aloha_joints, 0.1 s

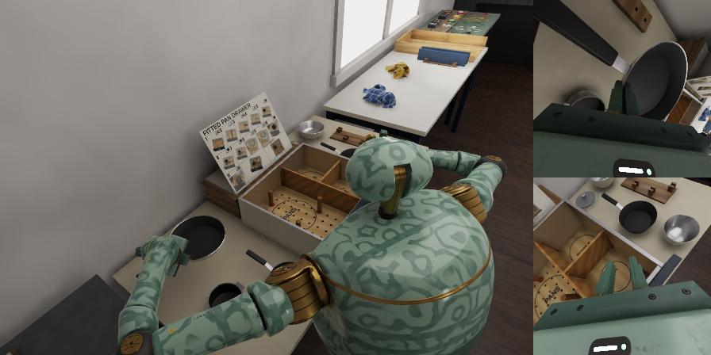R joints 56 71 -51 123 60 -86 -89, 551 -382 949, 70 -19 -68, -26 -97 0, 26. L joints 56 91 -55 114 102 -57 -99, 486 427 927, 49 -21 -84, 55 -68 49, 3. Torso joints 271. Base. Camera -248 417 1768, 71 -31 -63, -45 -89 -8
[0.975, 1.587, -0.953, 1.982, 1.781, -1.000, -1.724, 0.03, 0.979, 1.248, -0.887, 2.139, 1.049, -1.500, -1.545, 0.23, 0.271, 0.000, 0.000, 0.000]

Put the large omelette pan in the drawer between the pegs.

[0.975, 1.589, -0.952, 1.987, 1.778, -0.992, -1.722, 0.00, 0.976, 1.250, -0.887, 2.133, 1.047, -1.487, -1.552, 0.23, 0.271, 0.012, -0.040, 0.025]
